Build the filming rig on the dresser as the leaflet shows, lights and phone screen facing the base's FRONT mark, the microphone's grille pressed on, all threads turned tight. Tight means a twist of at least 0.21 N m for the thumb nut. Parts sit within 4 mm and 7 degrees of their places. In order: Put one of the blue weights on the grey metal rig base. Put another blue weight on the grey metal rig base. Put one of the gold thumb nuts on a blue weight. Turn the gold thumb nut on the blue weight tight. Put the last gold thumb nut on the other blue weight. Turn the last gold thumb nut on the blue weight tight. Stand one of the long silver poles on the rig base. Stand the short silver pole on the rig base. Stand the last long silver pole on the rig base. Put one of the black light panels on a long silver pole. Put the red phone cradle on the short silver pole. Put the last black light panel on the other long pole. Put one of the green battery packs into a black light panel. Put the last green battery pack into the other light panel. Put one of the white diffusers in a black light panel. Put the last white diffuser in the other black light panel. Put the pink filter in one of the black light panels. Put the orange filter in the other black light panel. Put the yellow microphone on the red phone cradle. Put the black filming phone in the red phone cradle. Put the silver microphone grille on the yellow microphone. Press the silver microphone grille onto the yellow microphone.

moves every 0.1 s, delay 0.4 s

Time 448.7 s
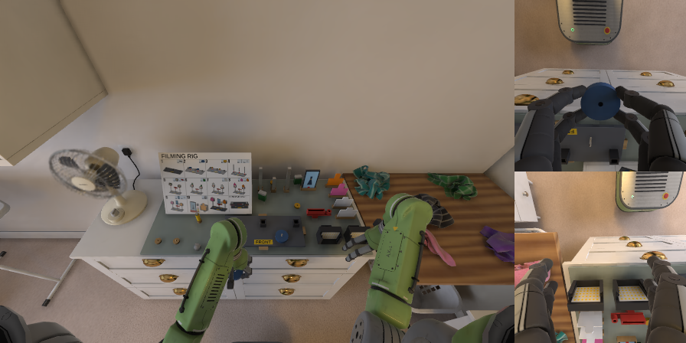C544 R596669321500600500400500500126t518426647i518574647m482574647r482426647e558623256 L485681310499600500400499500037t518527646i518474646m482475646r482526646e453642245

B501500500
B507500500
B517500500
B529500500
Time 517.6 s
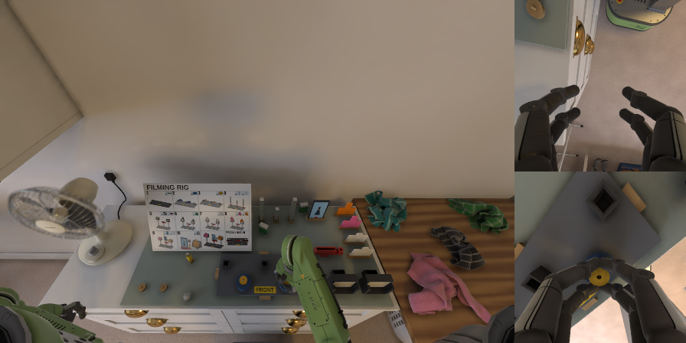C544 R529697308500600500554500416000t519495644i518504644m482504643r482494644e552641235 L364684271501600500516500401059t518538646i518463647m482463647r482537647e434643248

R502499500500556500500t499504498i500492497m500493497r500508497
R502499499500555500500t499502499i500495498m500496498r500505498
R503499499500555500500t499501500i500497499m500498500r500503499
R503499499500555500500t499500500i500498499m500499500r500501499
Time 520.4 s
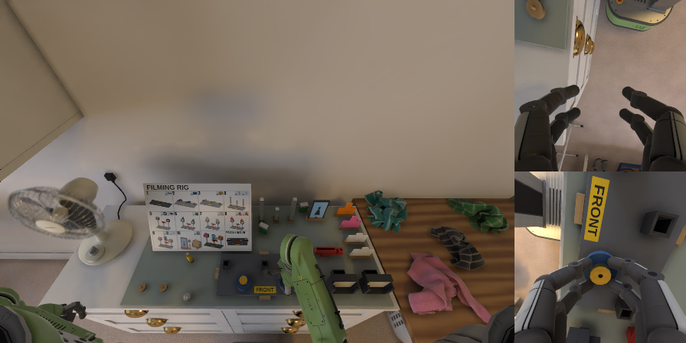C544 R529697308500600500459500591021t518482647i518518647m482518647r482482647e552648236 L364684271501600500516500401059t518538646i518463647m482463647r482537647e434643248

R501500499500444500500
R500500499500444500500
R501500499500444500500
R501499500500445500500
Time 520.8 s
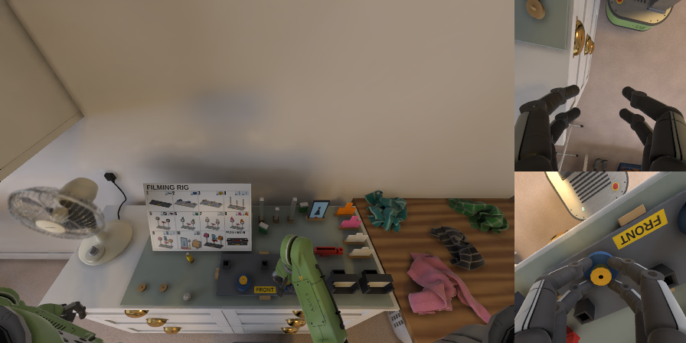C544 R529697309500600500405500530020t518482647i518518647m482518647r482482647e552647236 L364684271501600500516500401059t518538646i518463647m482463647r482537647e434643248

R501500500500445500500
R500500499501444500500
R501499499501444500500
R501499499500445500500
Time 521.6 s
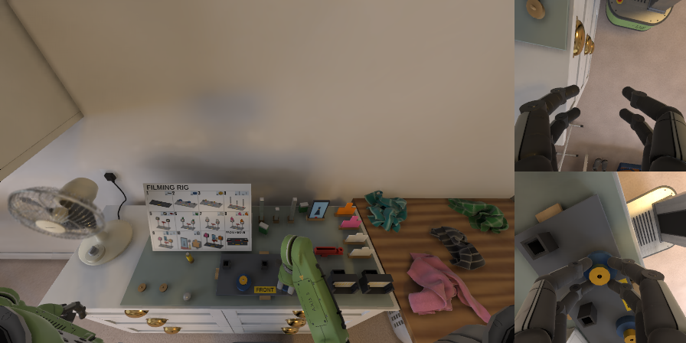C544 R528697309500600500492500400020t518482647i518518647m482518647r482482647e552643236 L364684271501600500516500401059t518538646i518463647m482463647r482537647e434643248

R501499500501445500500
R500499499500444500500t500505500i500494500m500494500r500505500
R500500499500444500500
R501500500500457500500t500505500i500494500m500494500r500506500
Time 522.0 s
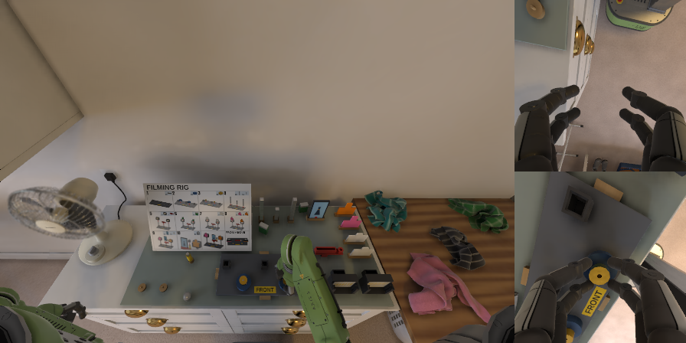C544 R529697308500600500561500421020t518482647i518518647m482518647r482482647e552641235 L364684271501600500516500401059t518538646i518463647m482463647r482537647e434643248

R501500499500480500500t500505500i500495500m500495500r500505500
Rt500504498i500493497m500492497r500507497
R501500499t500511494i500483491m500482491r500517491
Rt500512494i500481490m500482490r500517491
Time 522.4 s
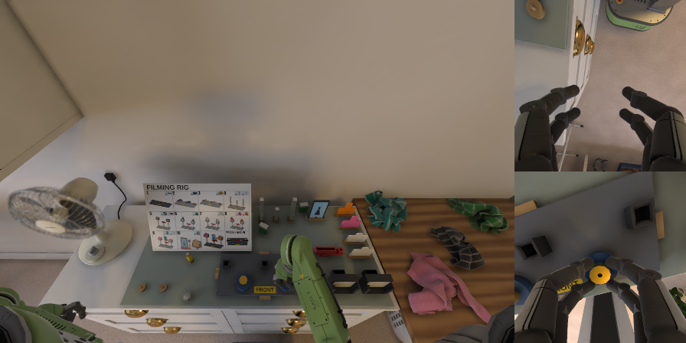C544 R528697309500600500600500496011t518486647i518513647m482513647r482487647e552639236 L364684271501600500516500401059t518538646i518463647m482463647r482537647e434643248

Rm500488493r500514493
R501498499500504500500t500514494i500477488m500480489r500521489
R500498499500523500500t499512494i500480489m500481490r500520490
R500498499501543500500t499511495i500481490m500482491r500519491
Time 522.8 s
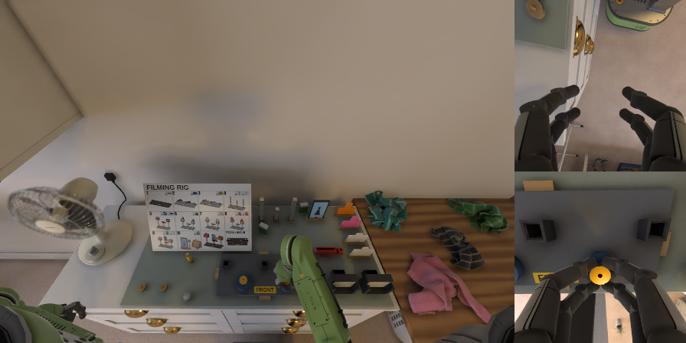C544 R528697308500600500600500500002t519490645i518508645m482505644r482493644e552639235 L364684271501600500516500401059t518538646i518463647m482463647r482537647e434643248

R500498499501553500500t499508496i500485492m500487493r500515493
R500498499500555501500
R501498500500555501500t499508496m500487493
R501498500500555500500i500484492
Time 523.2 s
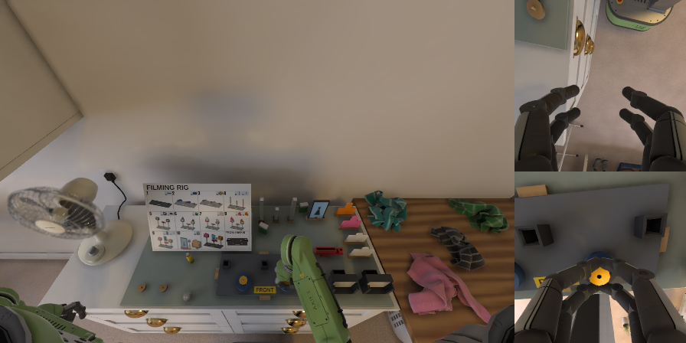C544 R528697308500600500597500476000t519495643i518505644m482503643r482495644e552640235 L364684271501600500516500401059t518538646i518463647m482463647r482537647e434643247

R501498500500555500500t499507497i500486493m500488494r500514493
R501498500500555500500i500487494m500489495r500512494
R501498500500555500500t499506498i500488495m500490496r500511495
R502498499500555500500t499505498i500489495m500492496r500510496
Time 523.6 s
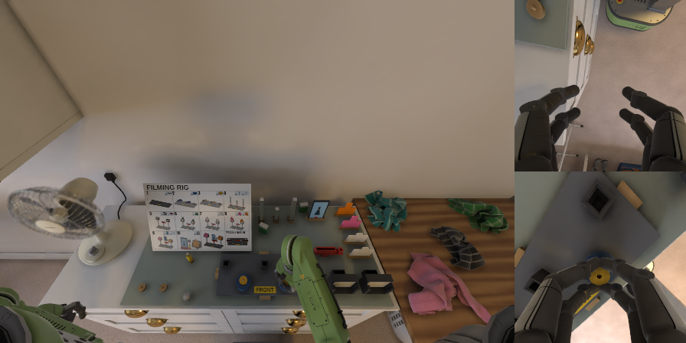C544 R528697308499600500548500413000t519495644i518505644m482503643r482495644e552642236 L364684271501600500516500401059t518538646i518463647m482463647r482537647e434643248

R502498499500556500500t499504499i500491496m500493497r500508497
R502499499500556500500t499502499i500494497m500496498r500506498
R502499499500555500500t499501500i500497499m500498500r500503499
R502499499499555500500t499500500i500498499m500499500r500502499
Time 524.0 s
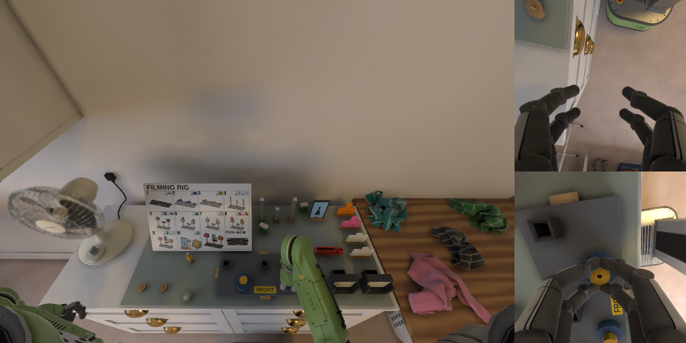C544 R528697308500600500468500405000t519494644i518505645m482504644r482495645e552644236 L364684271501600500516500401059t518538646i518463647m482463647r482537647e434643248

R502499498499555500500i500499499m500500499r500500499
R502499498500555500500t499500500i500499499m500501500r500499500
R502499498500555500500t499499500i500499499
R501499498500555500500t499499501m500501501
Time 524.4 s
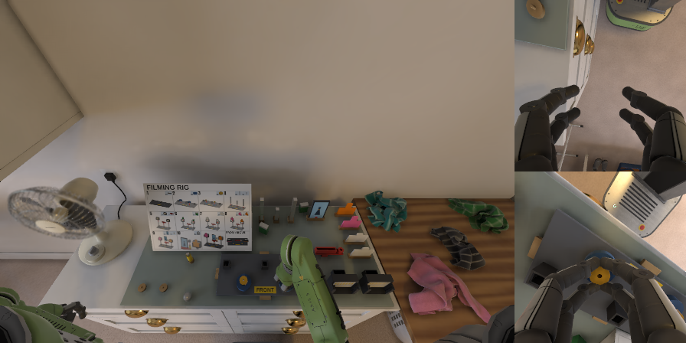C544 R528697309500600501408500461000t519493645i518507646m482505645r482495645e552646236 L364684271501600500516500401059t518538646i518463647m482463647r482537647e434643248

R501499498500556501500i500499500r500498501
R501499498500555501500i500501500
R501500498500555500500
R501500499500555500500t500499500m500501500
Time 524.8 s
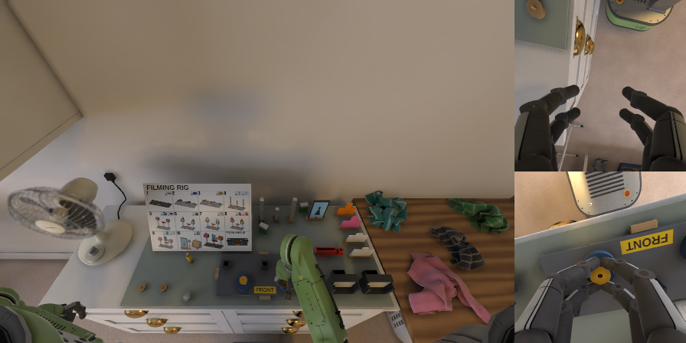C544 R528697308500600500409500542000t519493645i518508646m482507645r482494645e552647236 L364684271501600500516500401059t518538646i518463647m482463647r482537647e434643247

R501499499500555501500t500496501i500502500m500503501r500496501
R501499499500552501500t500492501i500506501m500507501r500492501
R501500499500533500500t499490501i500509501m500510501r500489501
R501500499i500509500m500509500r500490500
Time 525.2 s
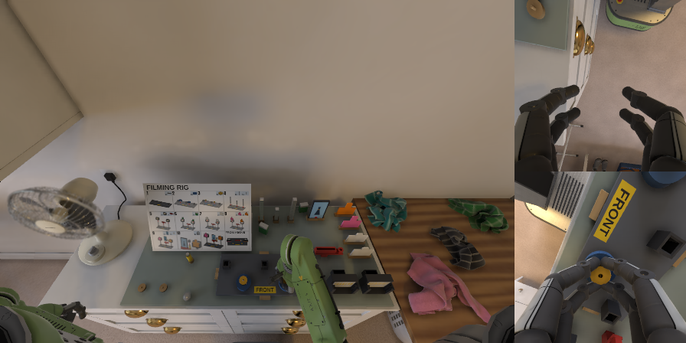C544 R528697309500600500470500595000t519493646i518508646m482507646r482494646e552649236 L364684271501600500516500401059t518538646i518463647m482463647r482537647e434643248

Ri500508500m500506500r500494500
Ri500504500r500498500
R501500499500496500500i500501500m500501500
R501500499500477500500i500499500
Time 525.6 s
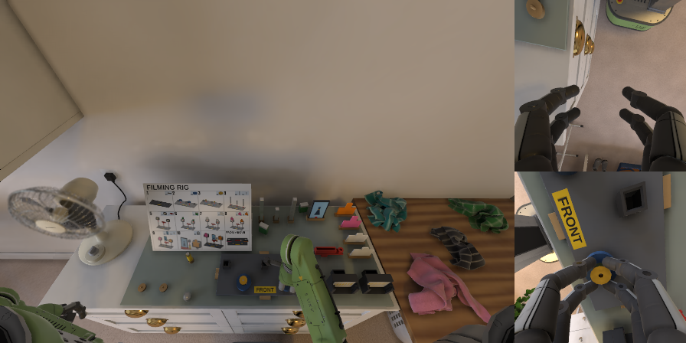C544 R528697308500600500529500596014t519484647i518514647m482514647r482485647e552649237 L364684271501600500516500401059t518538646i518463647m482463647r482537647e434643248

R501499500500456500500
R501499500500446500500
R501500499500445500500
R501500499500445500500
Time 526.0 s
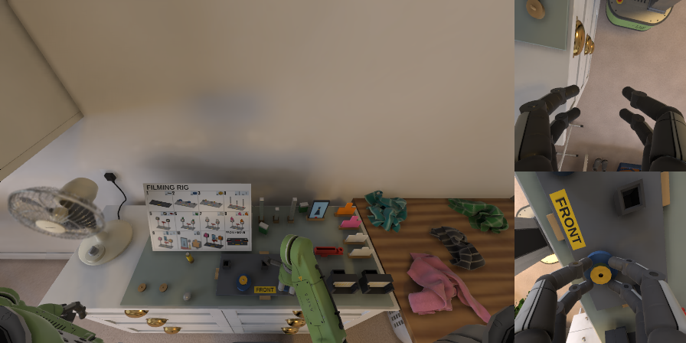C544 R528697308500600500523500597021t518482647i518519647m482518647r482482646e552649237 L364684271501600500516500401059t518538646i518463647m482463647r482537647e434643248

R501500500500445500500
R501500500500444500500
R501499499500445500500
R501500499500445500500
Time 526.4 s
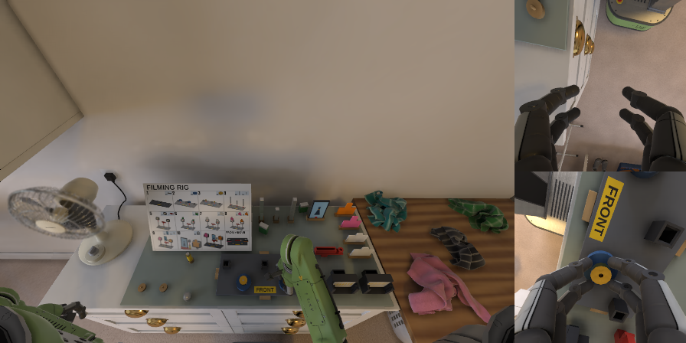C544 R529697309500600500446500584020t518482647i518518647m482518646r482482646e552648236 L364684271501600500516500401059t518538646i518463647m482463647r482537647e434643248

R501500500500444500500
R501500499500444500500
R500499499500445500500
R501499499500445500500
